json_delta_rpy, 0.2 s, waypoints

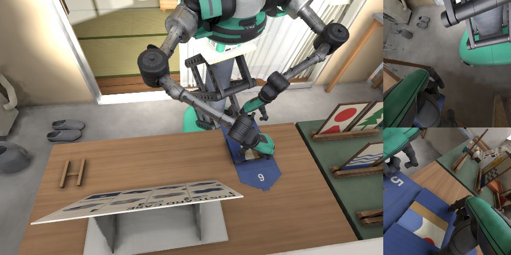R 528 -216 33, 0 1 -100, 28 96 1, 64, tips 18 -9 122, 15 97 126, 6 44 74, -10 40 66, -21 39 60. L 379 -86 -10, 37 10 -92, 75 56 36, 30, tips 16 -16 107, 16 -78 107, 6 -44 74, -10 -40 66, -22 -39 60. Base. Camera 757 -620 695, -53 30 -79, 48 88 2

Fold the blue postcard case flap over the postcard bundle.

{"right": {"position": {"x": -0.7, "y": -0.9, "z": -5.1}, "rotation": {"roll": -0.9, "pitch": 0.4, "yaw": -0.1}, "grip": 0.66, "thumb": {"thumb_x": -0.4, "thumb_y": 0.3, "thumb_z": 0.4}, "index": {"index_x": 0.0, "index_y": -1.0, "index_z": -0.1}, "middle": {"middle_x": -0.1, "middle_y": 0.0, "middle_z": 0.5}, "ring": {"ring_x": 0.1, "ring_y": 0.0, "ring_z": 0.3}, "little": {"little_x": -0.1, "little_y": 0.2, "little_z": -0.1}}, "left": {"position": {"x": 0.7, "y": -0.1, "z": -0.4}, "rotation": {"roll": 0.0, "pitch": 0.1, "yaw": 0.0}, "thumb": {"thumb_x": -0.1, "thumb_y": 0.3, "thumb_z": -0.3}, "index": {"index_x": 0.0, "index_y": 0.0, "index_z": -0.1}, "middle": {"middle_x": 0.0, "middle_y": 0.1, "middle_z": 0.0}, "ring": {"ring_x": 0.0, "ring_y": 0.0, "ring_z": 0.1}, "little": {"little_x": 0.7, "little_y": 0.0, "little_z": -0.3}}}
